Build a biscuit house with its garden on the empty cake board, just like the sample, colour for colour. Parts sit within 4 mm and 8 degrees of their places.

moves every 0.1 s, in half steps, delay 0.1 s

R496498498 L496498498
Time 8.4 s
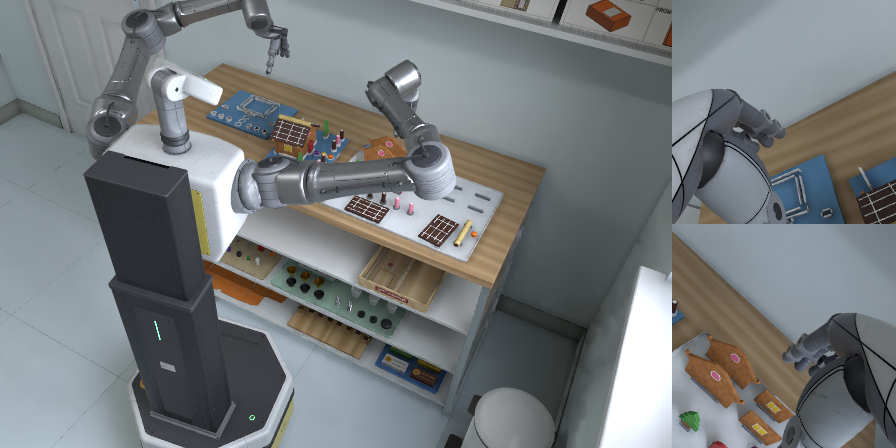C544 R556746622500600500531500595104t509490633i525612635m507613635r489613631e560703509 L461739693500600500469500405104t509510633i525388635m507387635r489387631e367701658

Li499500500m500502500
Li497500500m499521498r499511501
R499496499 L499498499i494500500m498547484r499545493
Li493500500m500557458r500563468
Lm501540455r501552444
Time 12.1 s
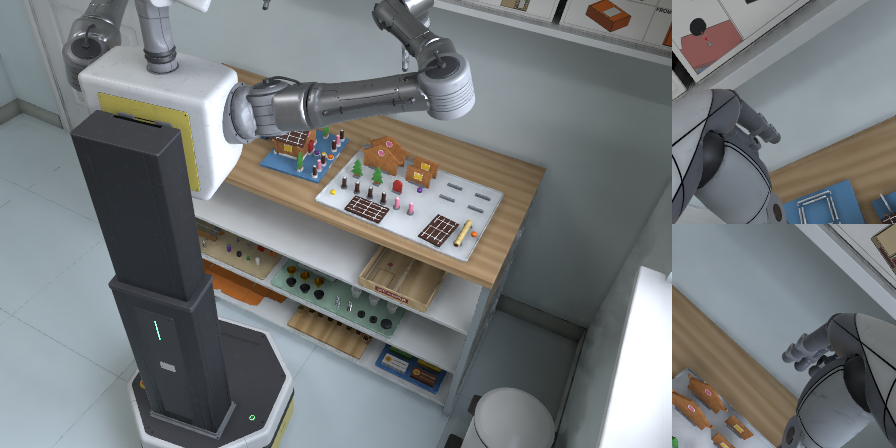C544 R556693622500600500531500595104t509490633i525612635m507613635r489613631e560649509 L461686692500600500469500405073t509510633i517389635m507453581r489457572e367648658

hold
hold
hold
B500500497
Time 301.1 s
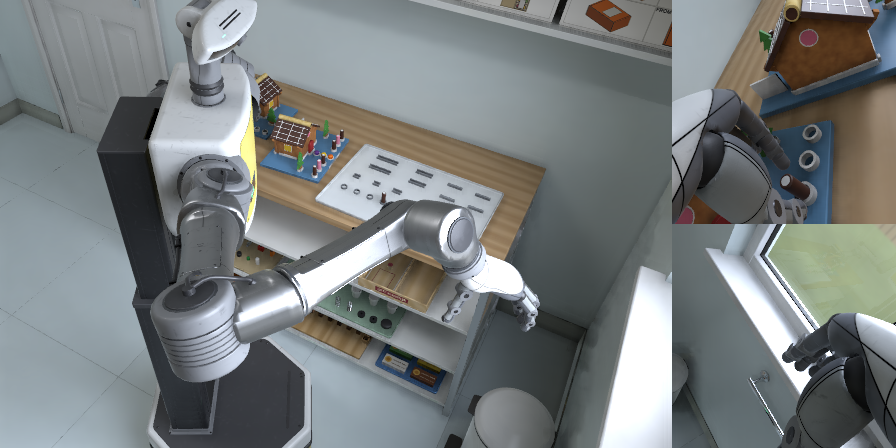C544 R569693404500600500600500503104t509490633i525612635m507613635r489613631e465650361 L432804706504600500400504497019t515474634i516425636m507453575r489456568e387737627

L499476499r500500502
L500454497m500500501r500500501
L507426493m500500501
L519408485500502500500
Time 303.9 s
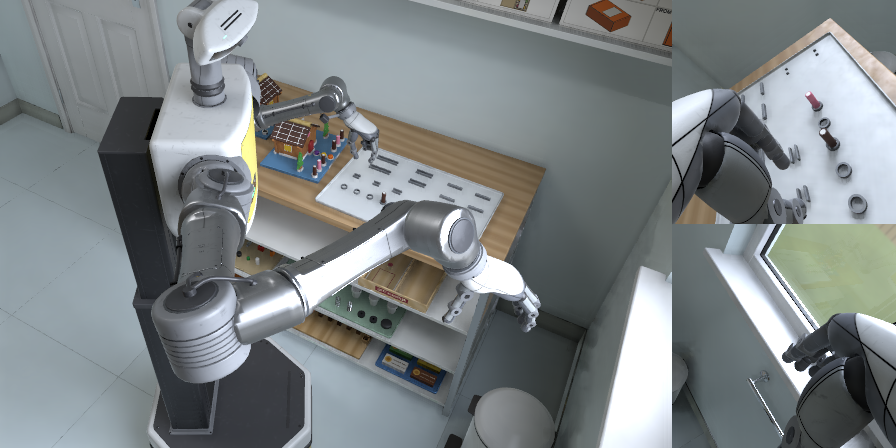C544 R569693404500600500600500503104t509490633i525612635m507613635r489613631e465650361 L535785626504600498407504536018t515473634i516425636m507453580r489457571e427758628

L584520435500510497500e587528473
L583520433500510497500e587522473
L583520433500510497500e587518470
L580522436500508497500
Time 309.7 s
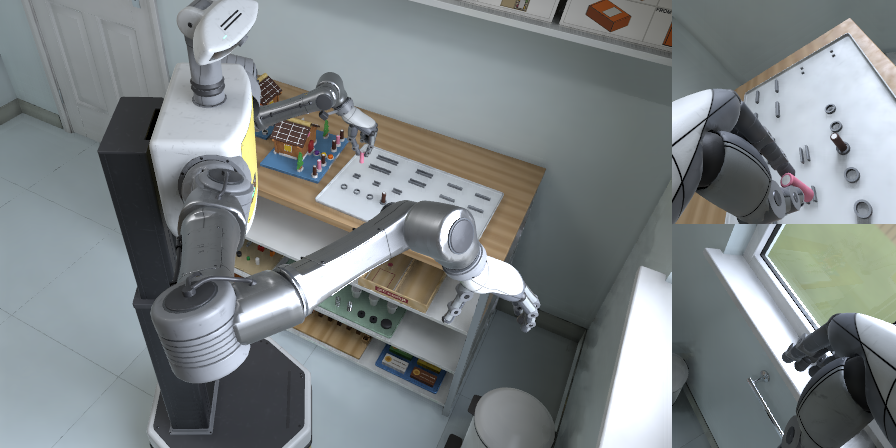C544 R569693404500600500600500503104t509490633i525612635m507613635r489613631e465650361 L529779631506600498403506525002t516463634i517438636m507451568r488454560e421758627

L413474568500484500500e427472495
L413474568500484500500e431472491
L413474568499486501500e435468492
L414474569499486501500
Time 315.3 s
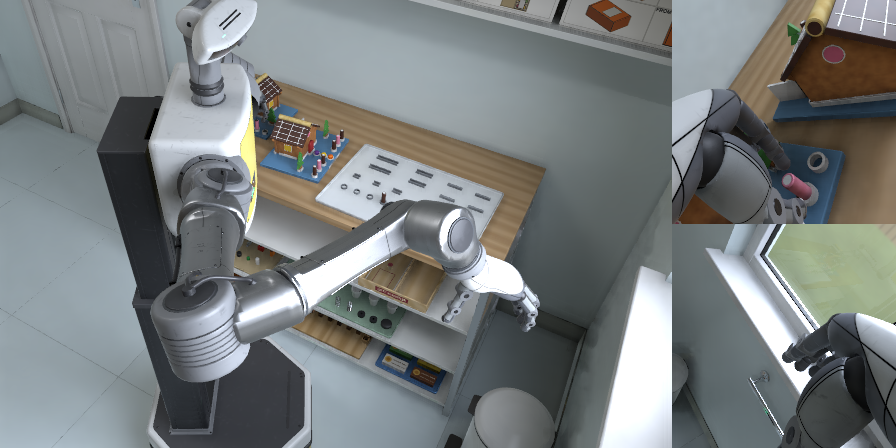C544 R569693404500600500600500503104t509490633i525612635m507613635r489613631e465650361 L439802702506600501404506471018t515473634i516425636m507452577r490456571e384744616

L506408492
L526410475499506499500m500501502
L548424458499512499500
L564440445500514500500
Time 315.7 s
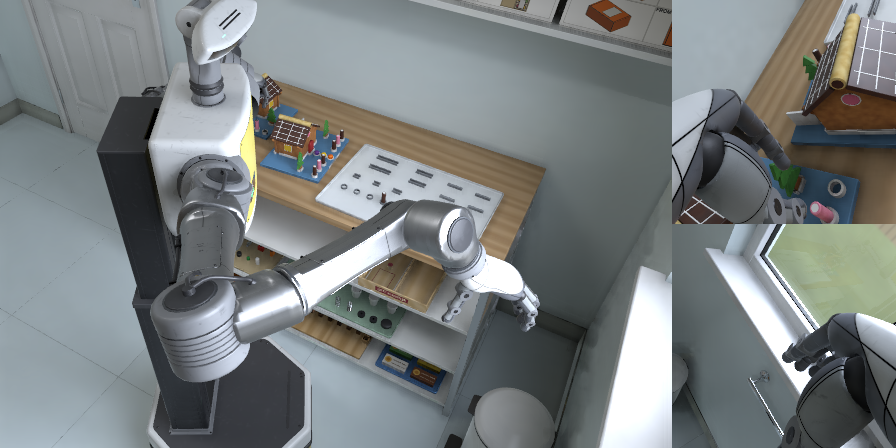C544 R569693404500600500600500503104t509490633i525612635m507613635r489613631e465650361 L442785700506600501404506473018t515473634i516425636m507453579r490456571e379738616

L573452440500516500500
L579468435499518499500e510508505
L581484432497518500500e518516505
L581494432499516499500
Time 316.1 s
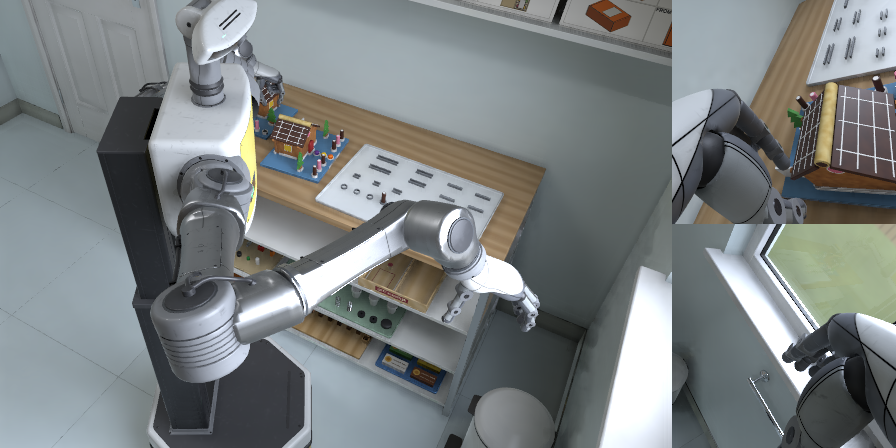C544 R569693404500600500600500503104t509490633i525612635m507613635r489613631e465650361 L457774687505600501401505484017t515473634i516425636m507453580r490456571e378737617

L583498431499518499500
L582500429499518499500
L580500430499518499500
L583506431499518499500
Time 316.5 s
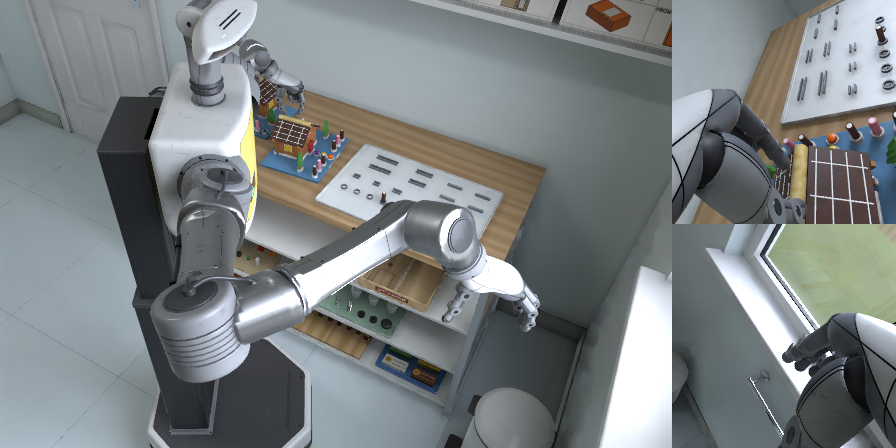C544 R569693404500600500600500503104t509490633i525612635m507613635r489613631e465650361 L476773672505600500400505497017t515473634i516426636m507453580r490456571e383741618

L581512432499518499500
L580518433499518499500e549534509
L579524432499516499500e555538506
L577526433500516500500e555536506
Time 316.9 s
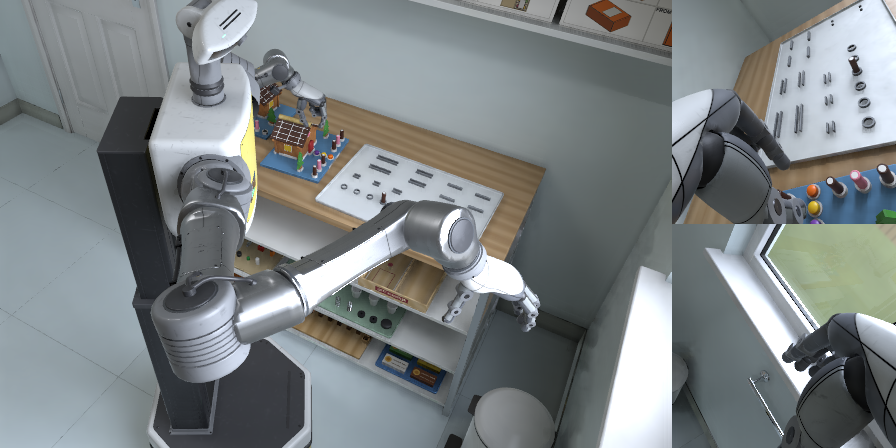C544 R569693404500600500600500503104t509490633i525612635m507613635r489613631e465650361 L494776657505600499401505510017t515473634i516426636m507453580r490456571e393747621

L577524433500516500500e559532508
L577524433500518497500e562532505
L577526433500518497500e566532504
L577526433500516500500e571532502
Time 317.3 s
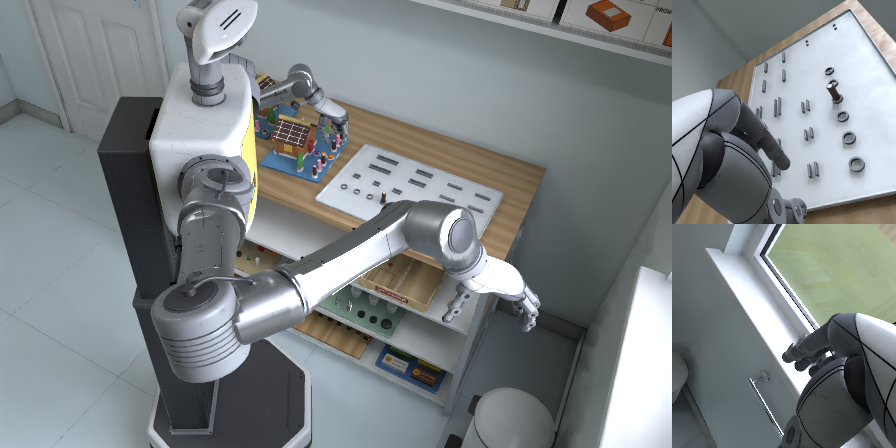C544 R569693404500600500600500503104t509490633i525612635m507613635r489613631e465650361 L511782642505600499403505523017t515473634i516425636m507453580r490456571e406754623

L579524432500516500500e574530500
L579524432499516499500e575528495
L577524433499516499500e578526493
L577524436500518497500e580524491
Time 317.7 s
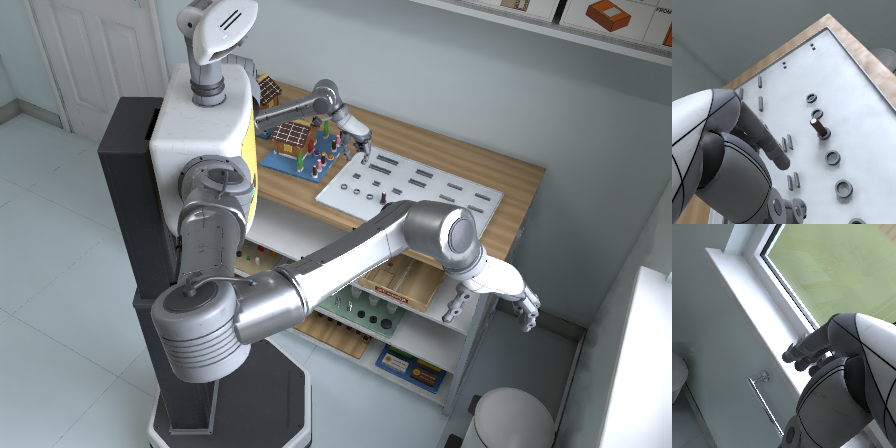C544 R569693404500600500600500503104t509490633i525612635m507613635r489613631e465650361 L529788627504600498406505535017t515473634i516426636m507453580r490456571e422761623

L574526436501516499500
L564528443500514500500
L551532455499512499500
L532528473
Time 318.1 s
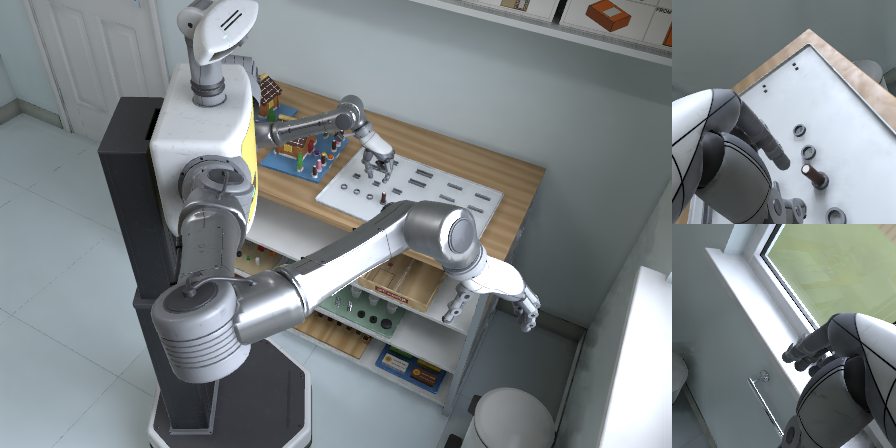C544 R569693403500600500600500503104t509490633i525612635m507613635r489613631e465650361 L545794613504600498411504546017t515473634i516425636m507453580r490456571e438765621

L513520488500502497500
L502508496
L499502499
hold
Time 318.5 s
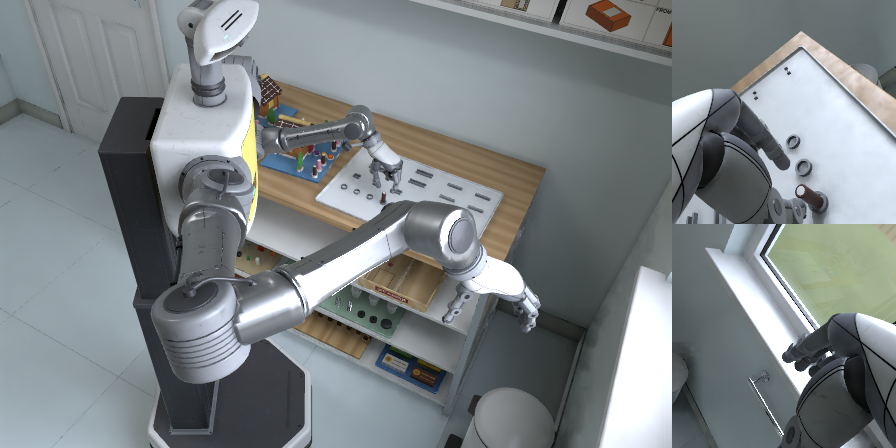C544 R569693403500600500600500503104t509490633i525612635m507613635r489613631e465650361 L550799609504600498413505549017t515473634i516425636m507453580r490456571e442767619

hold
L497516503500502500500
L497532503
L497532503
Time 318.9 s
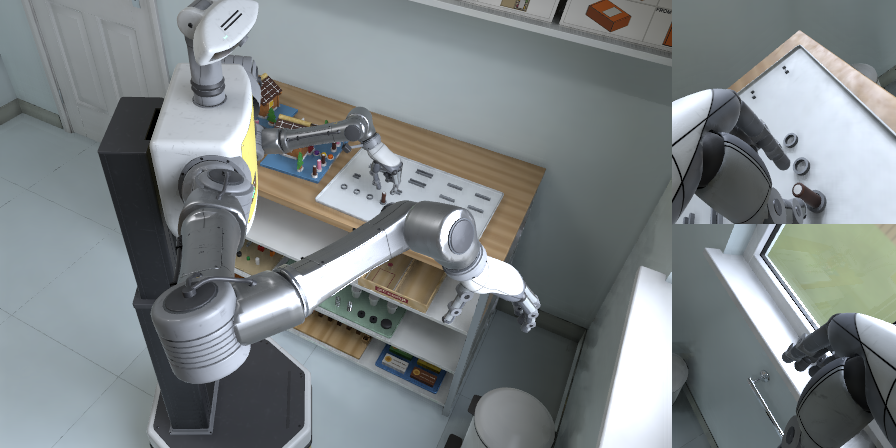C544 R569693403500600500600500503104t509490633i525612635m507613635r489613631e465650361 L550802609504600498413505549017t515473634i516426636m507453580r490456571e442767619

L499522501
hold
L497502500
hold
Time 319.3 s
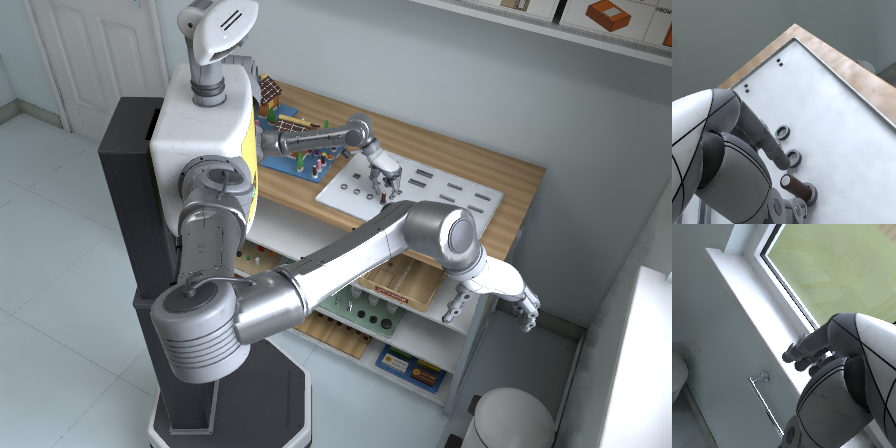C544 R569693403500600500600500503104t509490633i525612635m507613635r489613631e465650361 L550806609505600497413505549017t515473634i516425636m507453580r490456571e442767618

hold
Lt500499500i500503500
Lt501495500i500506500
Li500506500
Li500506500
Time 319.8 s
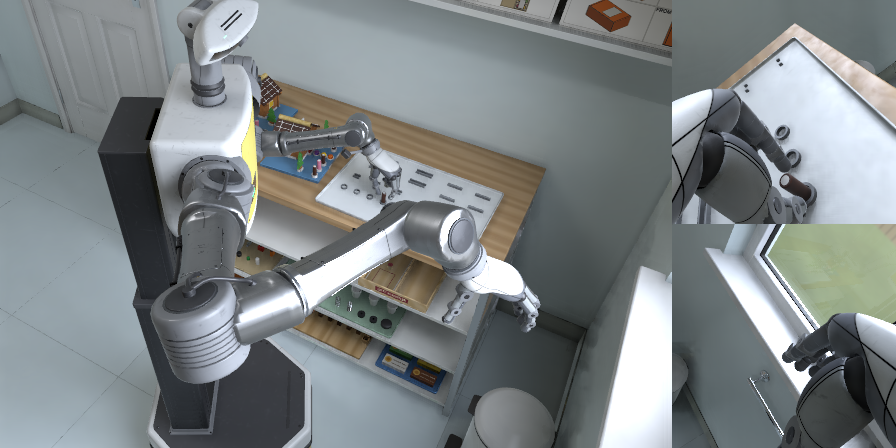C544 R569693403500600500600500503104t509490633i525612635m507613635r489613631e465650361 L550806609505600497413505549013t515470634i516429636m507453580r490456571e442767618

Lt501497500i501506500
Lt501497500i501506500
Lt501496500i501506500
Lt500496500i500506500
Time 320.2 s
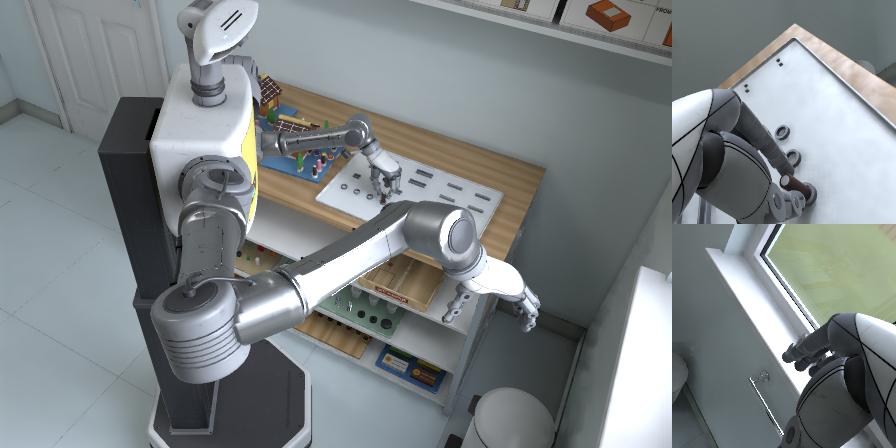C544 R569693403500600500600500503104t509490633i525612635m507613635r489613631e465650361 L550806609505600497413505549005t516466634i517437636m507453580r490456571e442767618

Lt500501500
Lt500496499i501506498m500500499
Lt501491497i502509496m500500497r500500497
Lt501487496i502510495m500500496
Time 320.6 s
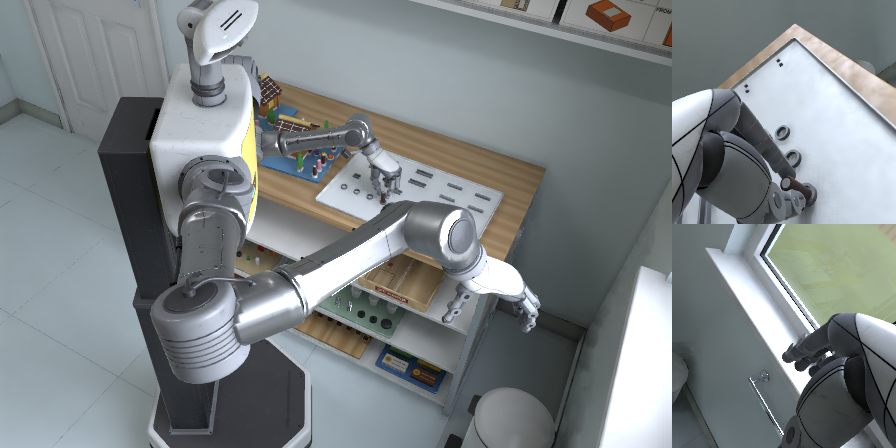C544 R569693403500600500600500503104t509490633i525612635m507613635r489613631e465650361 L550806609505600497413505549004t516467634i517440636m507453580r490456571e442767618

L499498501t501488496r500500497
L499488501t501488497i502511496m500500497r500500497
L499478501t501489497m500500497r500500497
L499470501t501489497m500500497r499500497e507498502
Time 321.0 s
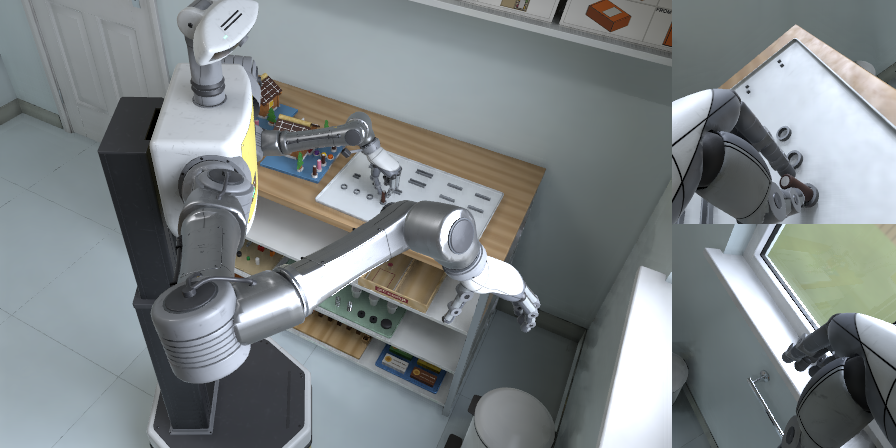C544 R569693403500600500600500503104t509490633i525612635m507613635r489613631e465650361 L550804609505600497413505549002t516464634i518439635m507453575r490456566e442767618

L499470501t501489497i501512496m500500497r499500497
L499480501
Lt501489497m500500497r500499497
hold
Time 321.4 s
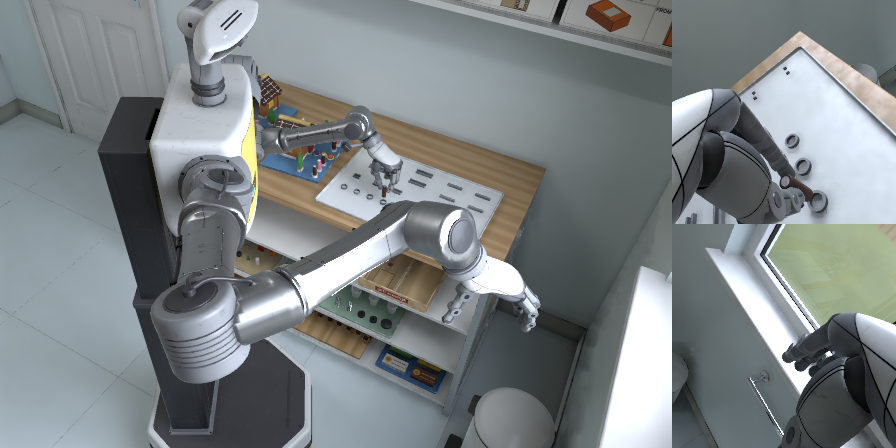C544 R569693403500600500600500503104t509490633i525612635m507613635r489613631e465650361 L550799610505600498413505549002t516465634i517440635m507453572r489456563e442767619

Lt501489497m500500497r500499498
L494496503t501489497m500499498r500498499
L480484516500494500500t501489497m500499498
L461472534500488500500t501488497m500499499
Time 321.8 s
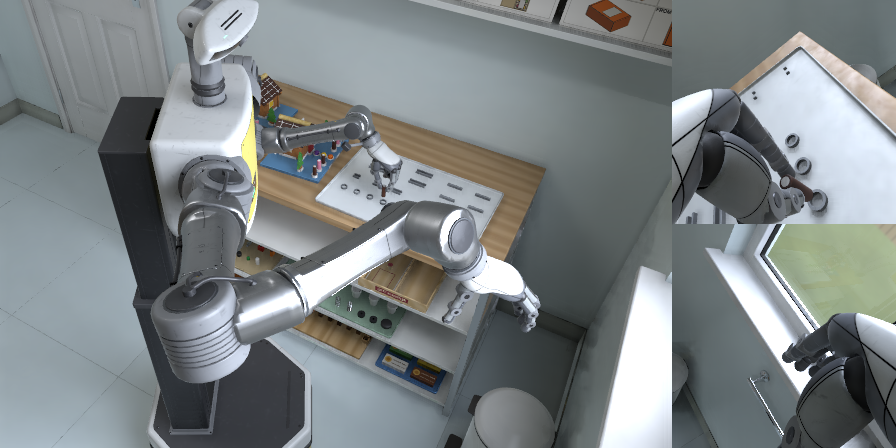C544 R569693403500600500600500503104t509490633i525612635m507613635r489613631e465650361 L549799610505600498413505549003t516465634i517440635m507452569r489454560e442767619

L440464550500482500500t501488497
L426462561500478500500t501488497
L420462567500478500500t501489497
L421462568499478501500t501489497e431482505
